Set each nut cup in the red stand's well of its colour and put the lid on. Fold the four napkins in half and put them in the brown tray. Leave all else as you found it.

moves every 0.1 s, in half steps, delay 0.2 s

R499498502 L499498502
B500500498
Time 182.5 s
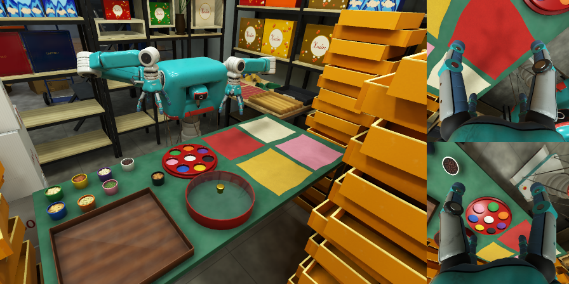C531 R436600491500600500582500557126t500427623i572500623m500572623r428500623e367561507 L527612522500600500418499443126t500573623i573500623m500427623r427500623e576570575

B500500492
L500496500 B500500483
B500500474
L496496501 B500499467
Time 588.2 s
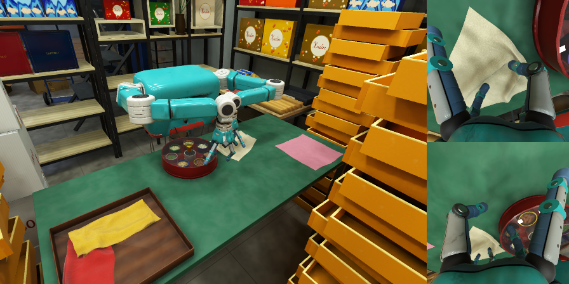C531 R512631441500600500427500568049t500469623i595500609m500532623r404500608e440579435 L524646498500600500432500426050t500532623i596500609m500468623r410500614e583592540

L526492525500464500500
L526494525500466500500
L526496525500466500500
L526494525500466500500e515486537
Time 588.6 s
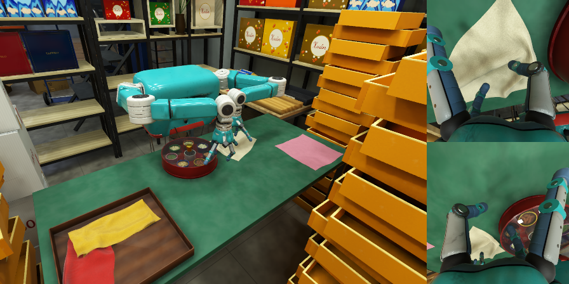C531 R512631441500600500427500568049t500469623i595500609m500532623r404500608e440579435 L530644503500600500454500411050t500532623i596500609m500469623r410500614e587591548

L526494524500464500500
L526494524500464500500
L526496525500464500500
L526494525500464500500
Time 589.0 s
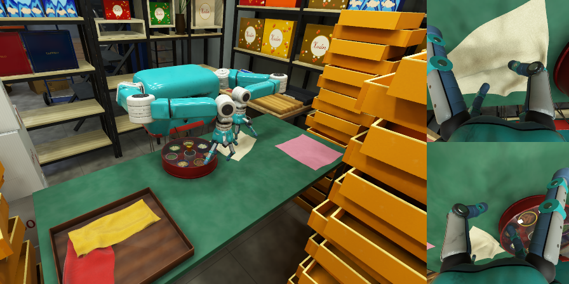C531 R512631441500600500427500568049t500469623i595500609m500532623r404500608e440579435 L536644509500600500479500402050t500532623i596500609m500469623r410500614e590588556

L526494525500464500500
L526494525500466500500
L526496524502466499500
L523498522502464499500
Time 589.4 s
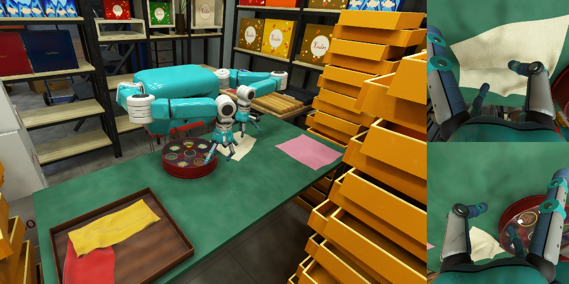C531 R512631441500600500427500568049t500469623i595500609m500532623r404500608e440579435 L542643514500600499506499400050t500532623i596500609m500469623r410500614e593587565

L520500519499464498500
L518502518499466498500
L516502518500466500500
L516502520500464500500
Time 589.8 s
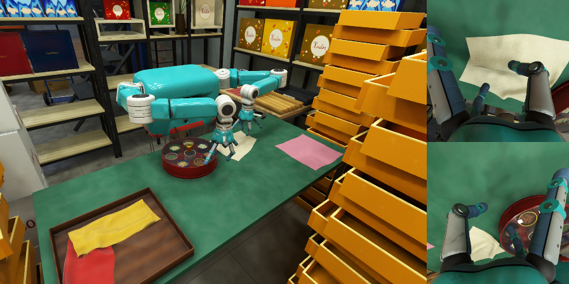C531 R512631441500600500427500568049t500469623i595500609m500532623r404500608e440579435 L547643518500600500532500405050t500532623i596500609m500469623r410500614e595586572

L518502520500464500500
L518502518500464500500
L516502518500466500500
L516502518499466498500
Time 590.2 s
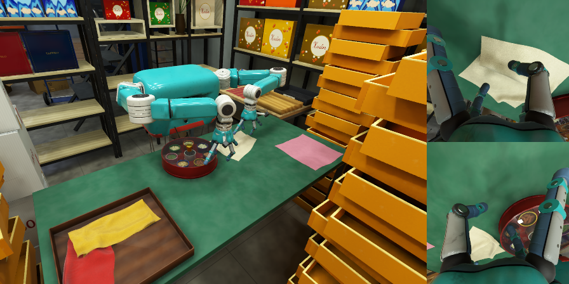C531 R512631441500600500427500568049t500469623i595500609m500532623r404500608e440579435 L551644522500600500556500417050t500532623i596500609m500469623r410500614e595586579

L518502518499464498500
L518502518500464500500
L518502518500466500500
L515502516500470500500
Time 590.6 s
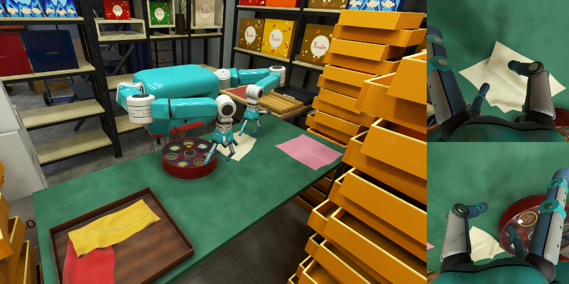C531 R512631441500600500427500568049t500469623i595500609m500532623r404500608e440579435 L555645525500600500576500435050t500532623i596500609m500469623r410500614e595585585

L510500514500476500500
L507500510500484500500
L504498505500490500500
L501498504500494500500
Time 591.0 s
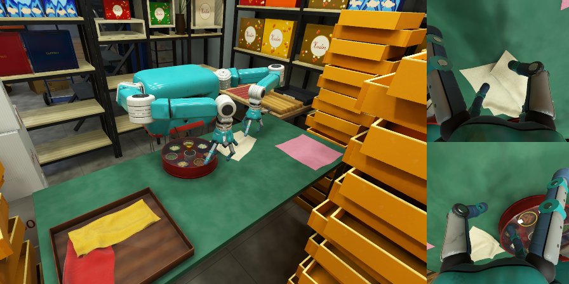C531 R512631441500600500427500568049t500469623i595500609m500532623r404500608e440579435 L558646528500600500588500452050t500532623i596500609m500469623r410500614e595584590

hold
hold
hold
R502498506 L499500498e499494496
R506500513 L500506494500498500500
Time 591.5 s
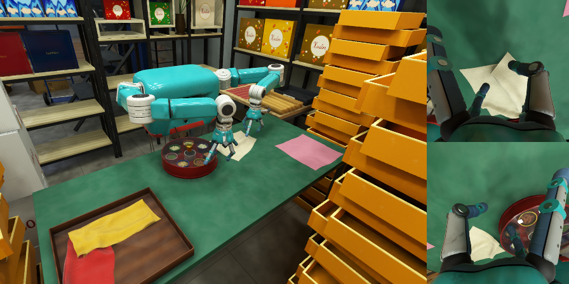C531 R512631441500600500427500568049t500469623i595500609m500532623r404500608e440579435 L559646529500600500589500455050t500532623i596500609m500469623r410500614e595584591

R510504520500498500500 L499512490500494500500
R514504525 L498516488500492500500
R515508529500498500500 L500520485500492500500
R517508530500498500500 L499522484500492500500
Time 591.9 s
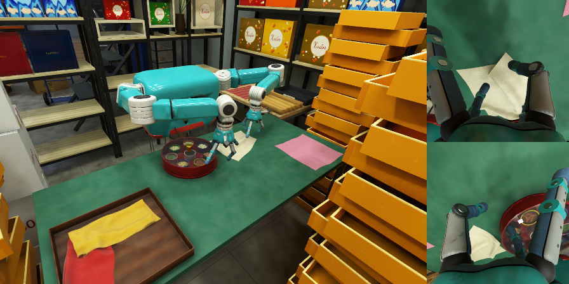C531 R513632443500600500426500568049t500469623i595500609m500532623r404500608e442580436 L559648527500600500590500457050t500532623i596500609m500469623r410500614e595584590

R517508530500498500500 L500524487499494498500
R517508530500498500500 L500524492499496498500
R517508530500498500500 L499520496
R517508530500498500500 L499518498
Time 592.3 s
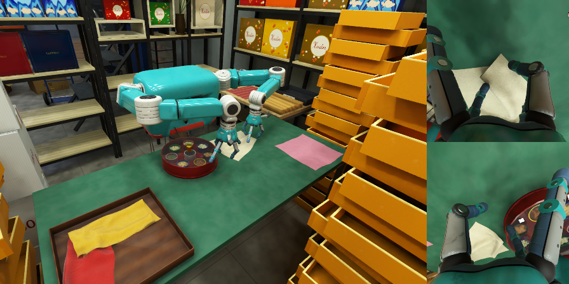C531 R517634449500600500425500567049t500469623i595500609m500532623r404500608e446581438 L559653524500600500592500462050t500532623i596500609m500469623r410500614e596588586

R517508530500498500500 L499512498
R517508530 L500506500
R517508530500498500500 L502502499
R517508530499496498500 L506502498m500499501
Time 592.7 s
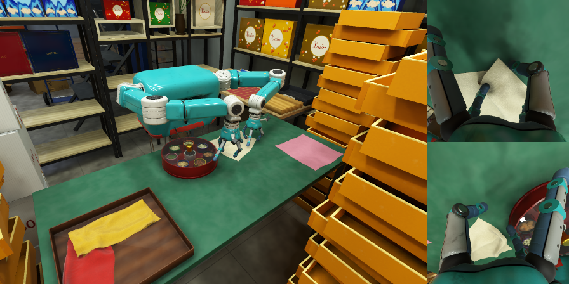C531 R521637455500600500424500565049t500469623i595500609m500532623r404500608e451582441 L559658523500600500593500462050t500532623i596500609m500469623r410500614e596591584

R517508530 L511502497
R517508528500498500500 L515502495
R517508530 L517502495
R517510530500498500500 L521502494m500505501
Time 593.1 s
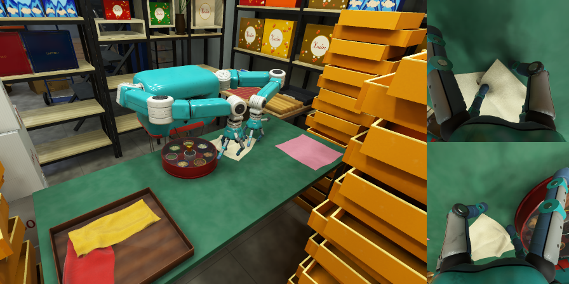C531 R525639462500600500423500564049t500469623i595500609m500532623r404500608e455583445 L560658523500600500593500462053t500532623i596500609m500466623r410500614e596591584

R517512530 L521502494
R517512528500498500500 L521504494m500508500
R515514529500496500500 L521504494m500510499
R514516527 L521504494m500512499
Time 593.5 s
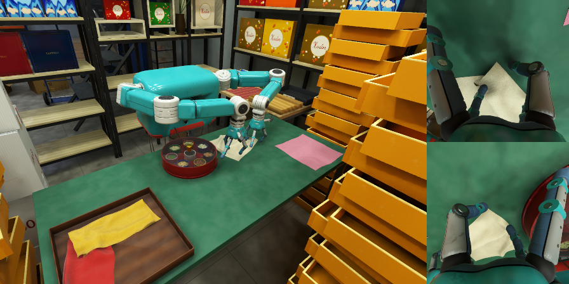C531 R529642468500600500422500563049t500469623i595500609m500532623r404500608e460585449 L563657521499600501593501462057t500532623i596500609m500462624r410500614e596590585

R514518527500498500500 L523504493m500514498
R512518528500496500500 L521504494m500513498
R511514524 L517504495m500510498
R508510519 L511500497
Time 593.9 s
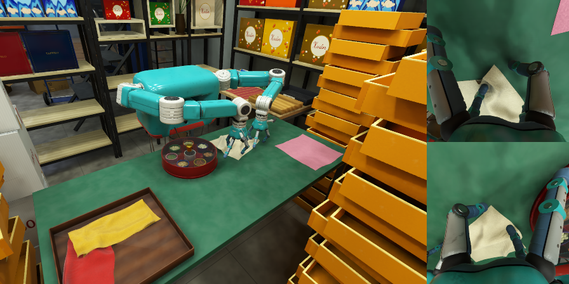C531 R532645474500600500421500561049t500469623i595500609m500532623r404500608e464587452 L567657520499600501593501462051t500532623i596500609m500467624r410500614e596591585

R506506513 L510500497m500504499
R505504509 L508500500m500502500
Lm500500501
Lt500502501m500499501
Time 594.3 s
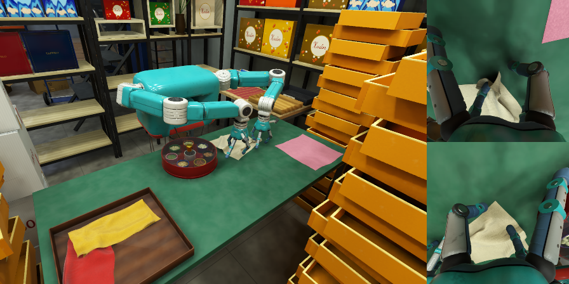C531 R534648478500600500420500560049t500469623i595500609m500532623r404500608e466589455 L570658518500600500593500462044t500531623i596500609m500474622r410500614e596591585

Lm500499501
Lt500501500m500498501
Lt500501500m500497501
R499498502 Lt500500499m500497501
R499500504 Lt500499500m500496501
R499504504 Lm500496501
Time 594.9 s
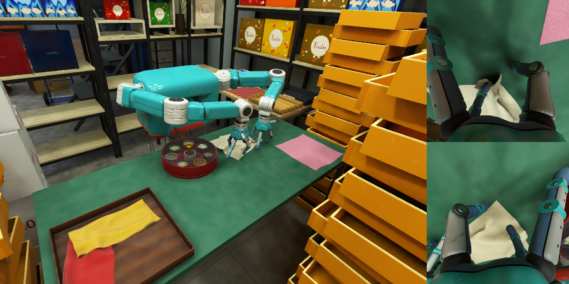C531 R534649479500600500420500560049t500469623i595500609m500532623r404500608e466589456 L570658518500600500593500462047t500532623i596500609m500472623r410500614e596591585

R500510508 Lm500495501
R501514510 L499500502500500500500m500495501
R502518512501502502500 Lm500494501
R502518512 L499500502
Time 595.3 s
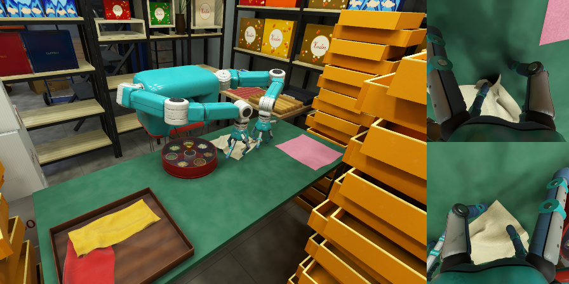C531 R535651480500600500420500560049t500469623i595500609m500532623r404500608e467590456 L571658518500600500593500463047t500531623i596500609m500471622r410500614e596591585

R502520512 Lt500501500m500493502
R500520508500500500500
R499520504 Lm500493502
R500516500
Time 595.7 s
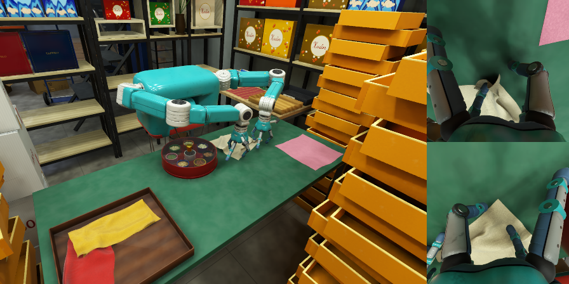C531 R535655482499600501421499561049t500469623i595500609m500532623r404500608e468592457 L571658518500600500593500463047t500531623i596500609m500470622r410500614e596591585

R500512500 Lm500492502
R498506501
R498506501 Lm500492502
Lm500491502
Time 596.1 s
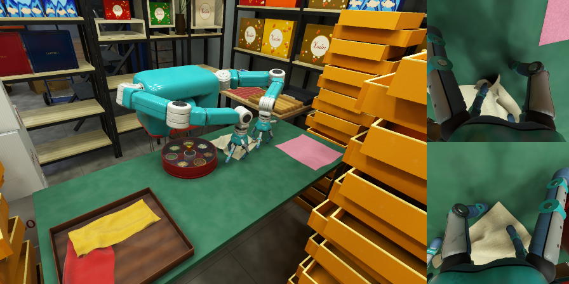C531 R535658482499600501421499561050t500468623i595500609m500532623r404500608e468594458 L571658518500600500593500463049t500532623i596500609m500470623r410500614e596591585

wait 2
R497506503t500504500i501500499m500496500 L496502501500504500500t500495500m500501501r494500495
R495506504 L494502502500508500500m500503501
R493506504m500496500 L492502502500508500500t500495500m500504501
R493508506t500505500m500496501 L492502502500508500500t500495500m500504501
R493508506t500506500m500496501 L494502502500508500500t500495500m500504501
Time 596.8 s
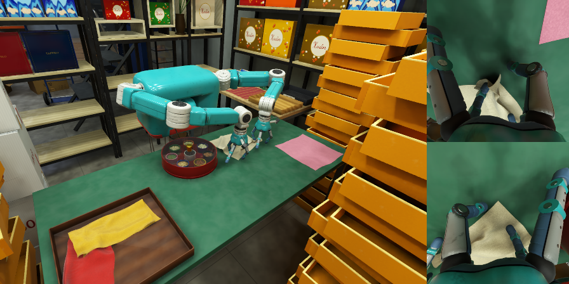C531 R535658482499600501421499561049t500468623i595500610m500531623r404500608e468594458 L570658518500600500592500460043t500528623i596500609m500472623r407500611e596591585

R492508507m500496500 L494502502500510500500t500495500m500504501r499500499
R492508507t500502499m500495500 L494502502500510500500t500495500m500504500
R492508507t500501499m500495500 L494502502500508500500t500495500m500505500
R492508507m500495500 L495502504500508500500t500494500m500505500
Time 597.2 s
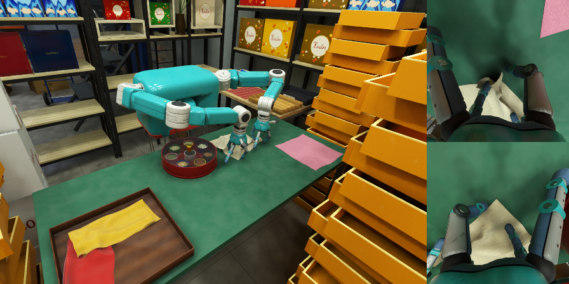C531 R534658483500600500421500561045t500468624i595500610m500527623r404500608e468594457 L569658518500600500589500455033t500523623i596500609m500477623r404500609e596591585

R492508507t500502499m500496500 L495502504500510500500t500494499m500505500
R492508507t500502499m500496500 L495504504500510500500t500494499m500505500
R492508507t500502499m500496500 L495502504500508500500t500494500m500505500
Rt500501500m500497501 Lm500504500
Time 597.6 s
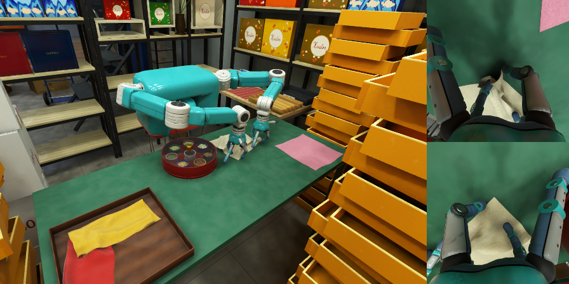C531 R533658484500600500421500561044t500464624i595500610m500522623r404500608e467594456 L568658519500600500586500449024t500518624i596500609m500481623r405500610e596591585

Rt500501500m500497501 L501502502500502500500t500495500m500504500
Rt500501500m500497501 Lt500494499m500505500
Rm500496501 Lt500494499m500501500
Rt500507499m500494498 Lt500495500
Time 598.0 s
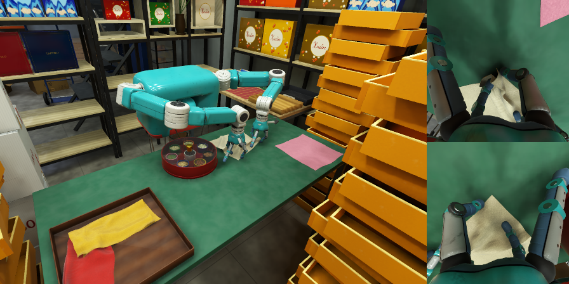C531 R532658484500600500421500561043t500461624i595500610m500518623r404500608e467594456 L567658519500600500584500446016t500513624i596500609m500484623r405500610e596591585

Rt500519495i499500501m500480489r504500504 Lt500495500
Rt500529489i497500503m500469477r505500504 Lt500495500
Rt500530487i494500505m500471476r505500504 Lt500495500
Rt500519491i493500505m500482487r505500504 Lt500495500
